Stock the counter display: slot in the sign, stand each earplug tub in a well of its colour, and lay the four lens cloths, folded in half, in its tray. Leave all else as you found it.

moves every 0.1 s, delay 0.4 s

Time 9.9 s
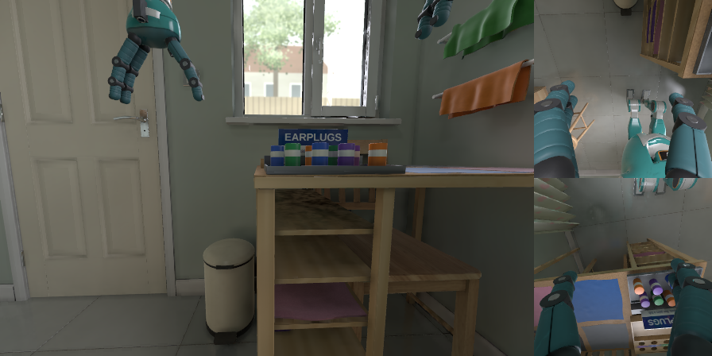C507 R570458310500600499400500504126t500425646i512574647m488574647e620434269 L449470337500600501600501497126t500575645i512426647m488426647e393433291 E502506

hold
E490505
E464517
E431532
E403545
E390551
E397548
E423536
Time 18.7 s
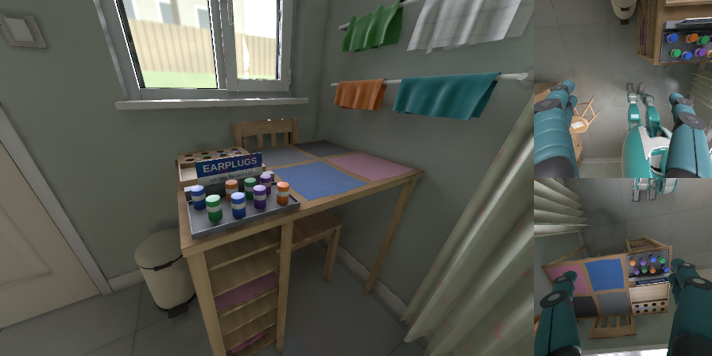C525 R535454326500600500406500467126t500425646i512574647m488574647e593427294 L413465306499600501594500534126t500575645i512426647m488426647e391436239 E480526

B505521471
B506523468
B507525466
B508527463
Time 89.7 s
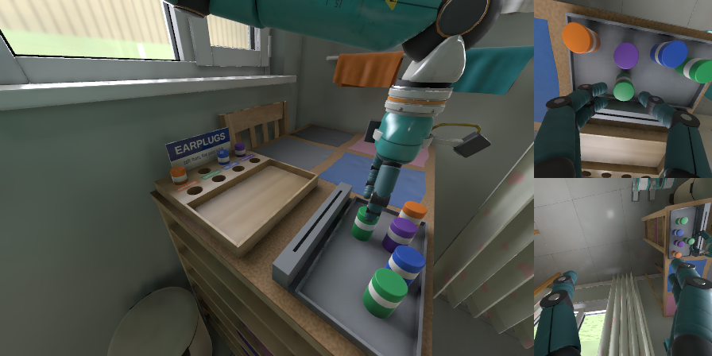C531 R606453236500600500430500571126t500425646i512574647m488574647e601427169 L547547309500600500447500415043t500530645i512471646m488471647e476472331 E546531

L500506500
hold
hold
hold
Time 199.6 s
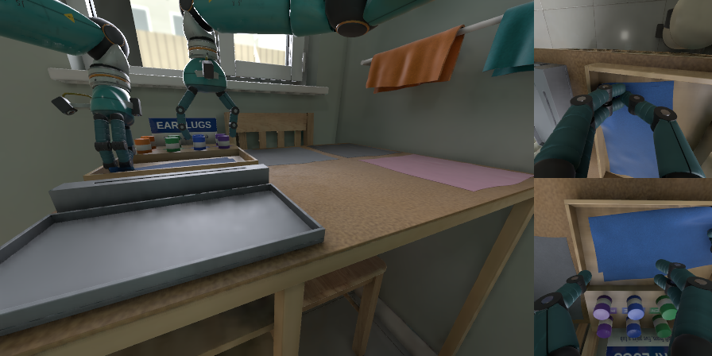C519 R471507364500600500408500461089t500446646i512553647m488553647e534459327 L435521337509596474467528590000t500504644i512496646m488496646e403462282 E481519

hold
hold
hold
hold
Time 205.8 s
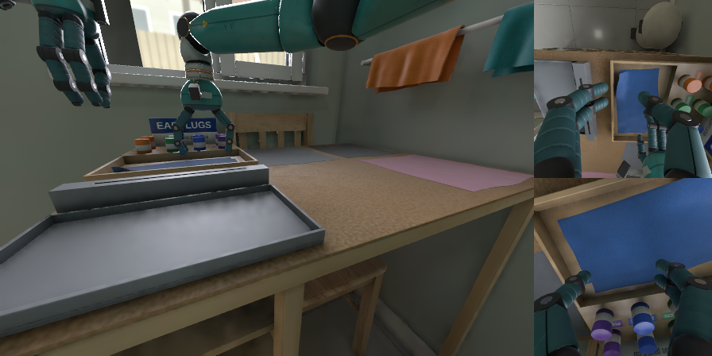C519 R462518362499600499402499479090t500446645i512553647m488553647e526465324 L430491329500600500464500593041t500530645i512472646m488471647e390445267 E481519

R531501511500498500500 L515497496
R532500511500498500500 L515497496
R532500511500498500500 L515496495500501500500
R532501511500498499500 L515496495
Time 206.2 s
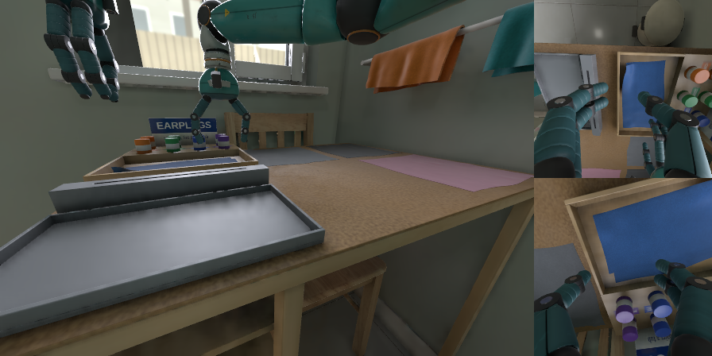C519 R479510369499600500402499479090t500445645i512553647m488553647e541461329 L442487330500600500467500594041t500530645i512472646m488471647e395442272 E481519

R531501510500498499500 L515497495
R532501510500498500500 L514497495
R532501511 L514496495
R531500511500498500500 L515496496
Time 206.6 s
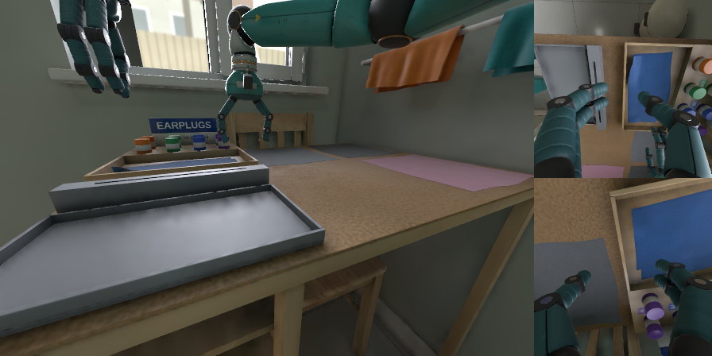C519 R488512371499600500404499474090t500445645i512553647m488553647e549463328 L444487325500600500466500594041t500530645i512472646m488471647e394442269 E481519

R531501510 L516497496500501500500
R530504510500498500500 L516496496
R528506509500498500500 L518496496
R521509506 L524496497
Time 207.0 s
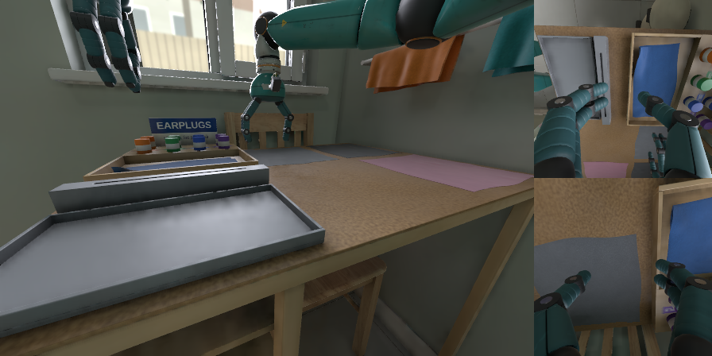C519 R507511378499600500404499473090t500445645i512553647m488553647e564462330 L455484326500600500468500595041t500530645i512472646m488471647e400439275 E481519

R513511504 L530495498
R508513503 L533495499
R507514502 L533495500
R506513502 L530496500
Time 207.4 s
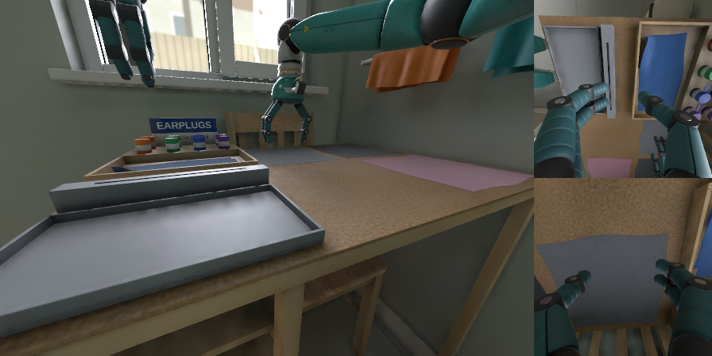C519 R521512382499600500405499470090t500445645i512553647m488553647e572462329 L462482324500600500468500595041t500530645i512472646m488471647e404438278 E481519

R505512502 L526496500
R504511501 L522497500
R503509501 L518497500
R502506501 L512498500
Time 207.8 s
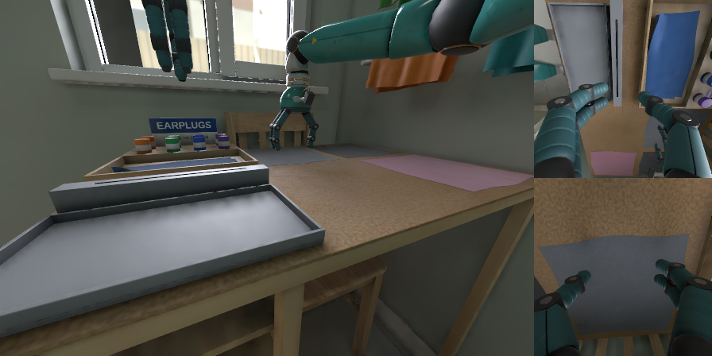C519 R525518383499600500405499470090t500445645i512553647m488553647e575465328 L476480323500600500468500595041t500530645i512472646m488471647e414436282 E481519

R501504500 L507499500
L503500500
hold
hold
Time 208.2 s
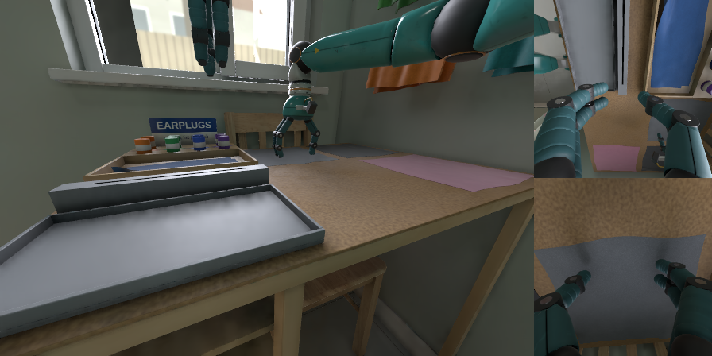C519 R527523384499600500405499470090t500445645i512553647m488553647e576467328 L486479323500600500468500595041t500530645i512472646m488471647e422435285 E481519

R500501500
R500502500 L500500500
R500503500
R500503500
hold
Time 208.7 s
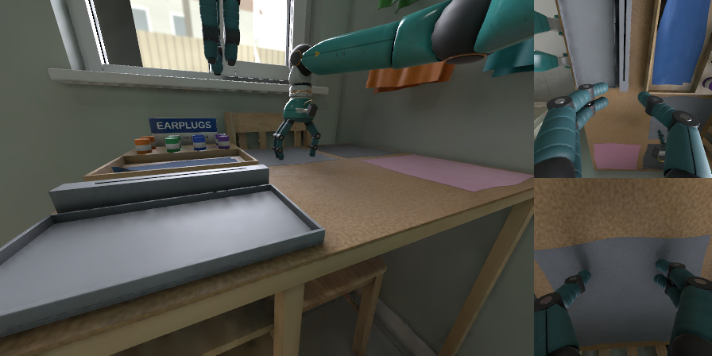C519 R527524384499600500405499470090t500445645i512553647m488553647e577467328 L488478323500600500468500595041t500530645i512472646m488471647e424434286 E481519

hold
hold
R500501500
hold
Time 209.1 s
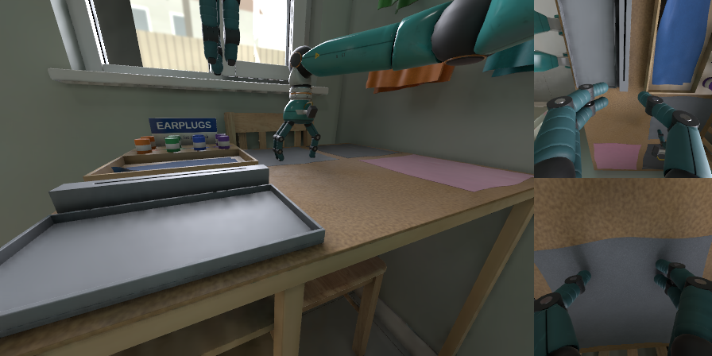C519 R527525384499600500405499470090t500445645i512553647m488553647e577468328 L488478323500600500468500595041t500530645i512472646m488471647e424434286 E481519

R502501497
R503501493
R506501490
R507501487i500500499
R509500484
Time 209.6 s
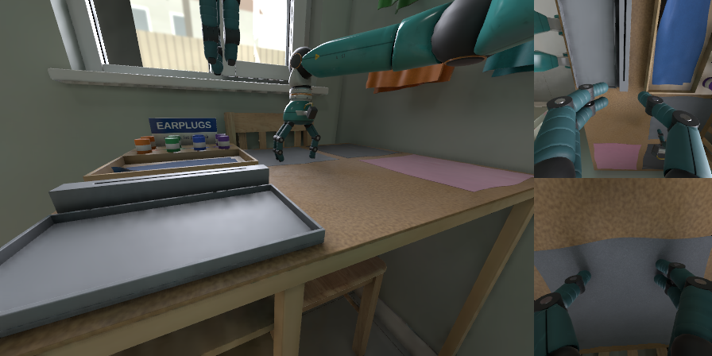C519 R527525384499600500405499470090t500445645i512553647m488553647e577468328 L488478323500600500468500595041t500530645i512472646m488471647e424434286 E481519

R509500482t500501501
R510500481
R510500481
R509501482
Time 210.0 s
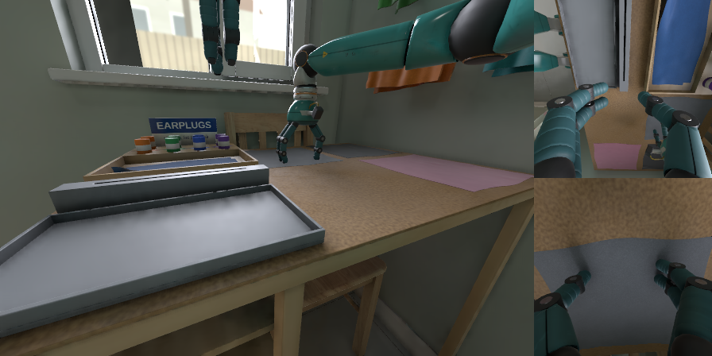C519 R530525379499600500405499470090t500445645i512553647m488553647e582468326 L488478323500600500468500595041t500530645i512472646m488471647e424434286 E481519

R509501482
R509501481
R509501481
R508501480t500500499
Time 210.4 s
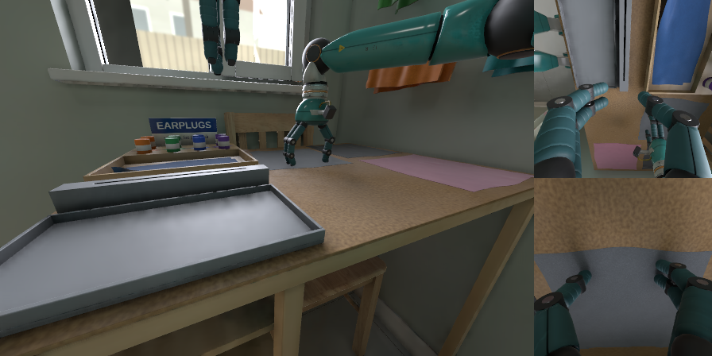C519 R534525371499600500405499470089t500446646i512553646m488553647e591467323 L488478323500600500468500595041t500530645i512472646m488471647e424434286 E481519

R508501480
R508501481
R507500481
R507500481
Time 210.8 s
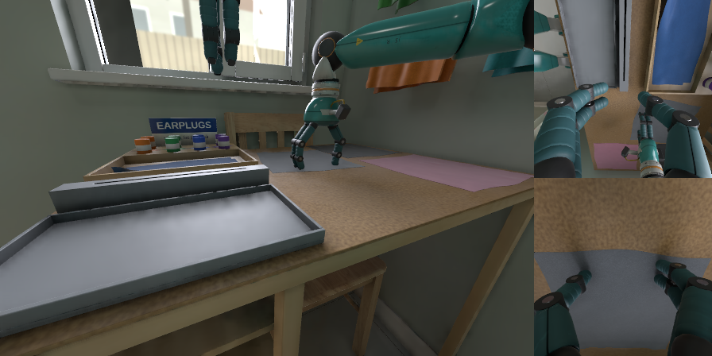C519 R538525362499600500405499470089t500446646i512553646m488553647e598466319 L488478323500600500468500595041t500530645i512472646m488471647e424434286 E481519

R507500481500500500500
R507500480
R507500480
R508500481t500500501i500500501
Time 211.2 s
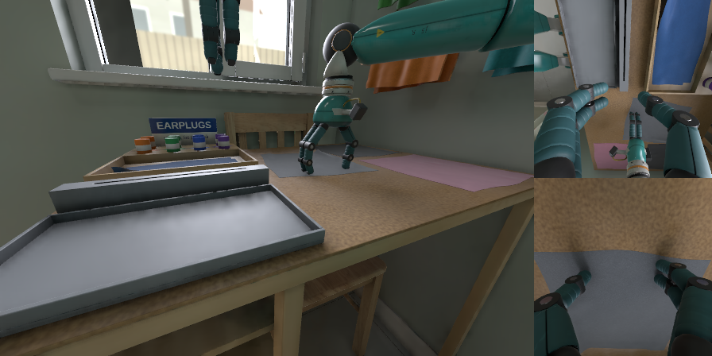C519 R541525354499600500405499470089t500446645i512553646m488553647e604464315 L488478323500600500468500595041t500530645i512472646m488471647e424434286 E481519

R508500481
R507500480
R507501480
R507501481
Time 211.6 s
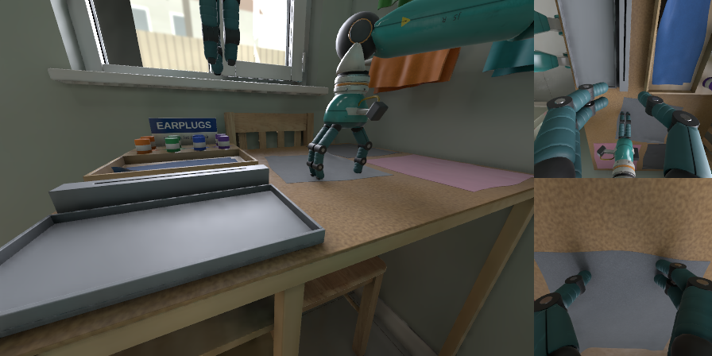C519 R544525345499600500405499470089t500446645i512553646m488553647e610462311 L488478323500600500468500595041t500530645i512472646m488471647e424434286 E481519

R507501481
R508501480i500500499
R508501480
R507501482t500500499
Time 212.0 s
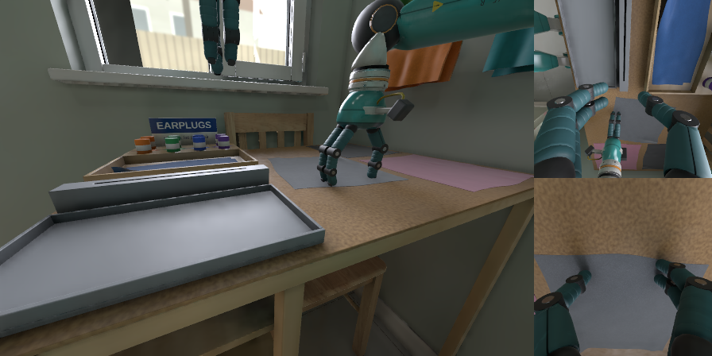C519 R547525335499600500405499470090t500446646i512553647m488553647e615459306 L488478323500600500468500595041t500530645i512472646m488471647e424434286 E481519

R506501484
R504501487
R504500489i500500501
R503500492
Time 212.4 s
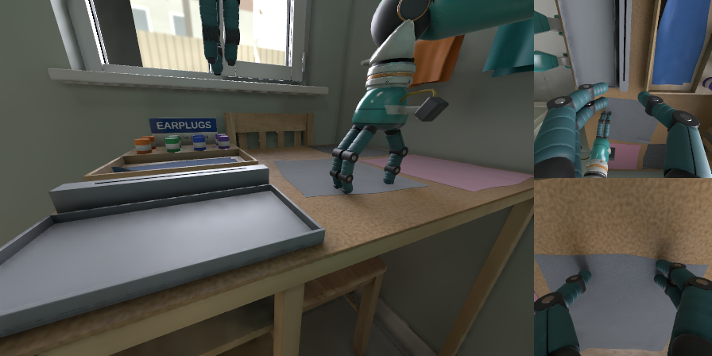C519 R550525326499600500405500470090t500446646i512553646m488553647e619455301 L488478323500600500468500595041t500530645i512472646m488471647e424434286 E481519

R502500496
hold
Rt500500501
R500501500
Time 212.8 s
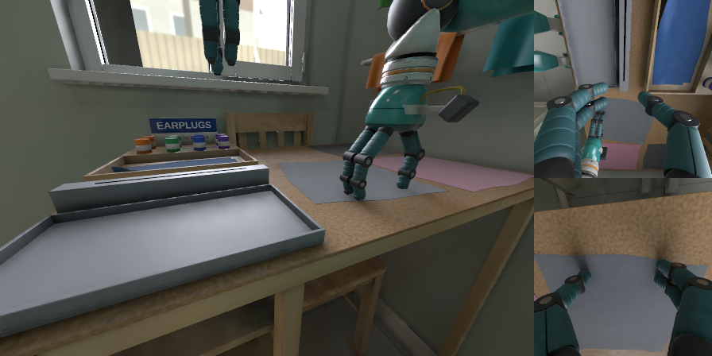C519 R552525321499600500405499470090t500446645i512553646m488553646e621453298 L488478323500600500468500595041t500530645i512472646m488471647e424434286 E481519

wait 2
R500501500500500499500
hold
R500501498501499499500
R500501497501498499500
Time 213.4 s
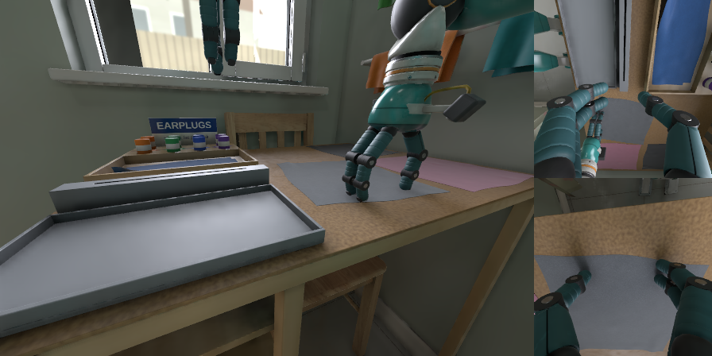C519 R552525320499600500405499470090t500446646i512553647m488553646e622452297 L488478323500600500468500595041t500530645i512472646m488471647e424434286 E481519

R501502495500498499500
R501502494500497499500
R501502493500496500500
R502502492500496500500i500499500
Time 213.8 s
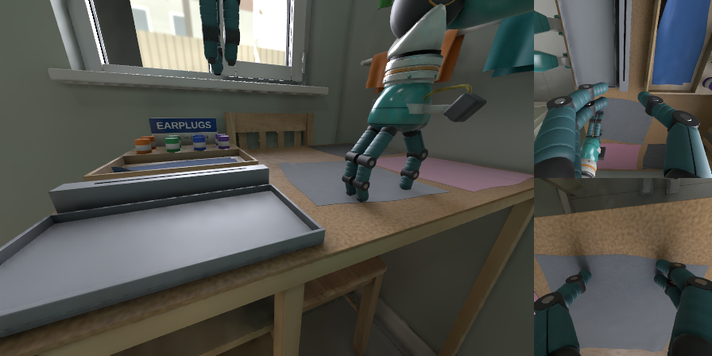C519 R552525320500600500405500469090t500446646i512553647m488553646e621452297 L488478323500600500468500595041t500530645i512472646m488471647e424434286 E481519

R502501492500496499500
R501501492500496499500
R501501493500497499500
R501501494500497499500
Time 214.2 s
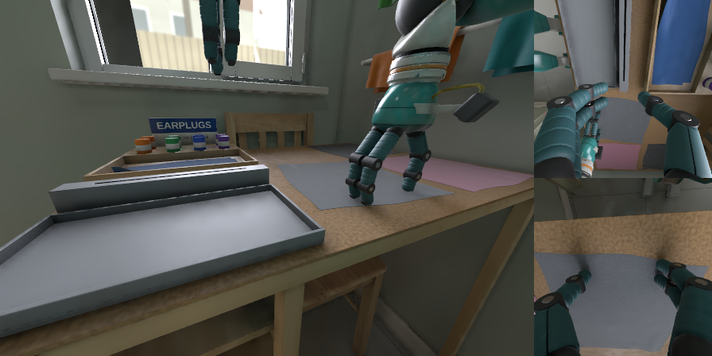C519 R552525317500600500406500465090t500446646i512553647m488553646e622451296 L488478323500600500468500595041t500530645i512472646m488471647e424434286 E481519

R501502496
R501502497
R501501498500499499500
Ri500501500
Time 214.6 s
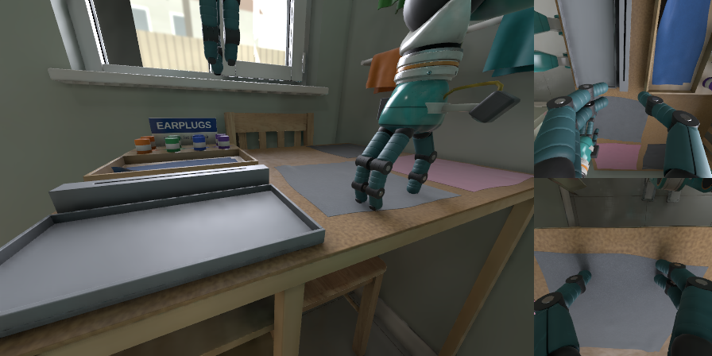C519 R553525314500600500408500461090t500446646i512553647m488553646e623451295 L488478323500600500468500595041t500530645i512472646m488471647e424434286 E481519

hold
hold
R500496500t500508500i500491500m500491500 L501501500t500498500i500501500m500502500
R500490501t500512500i500487500m500488500 L502502500t500492498i500506499m500506499
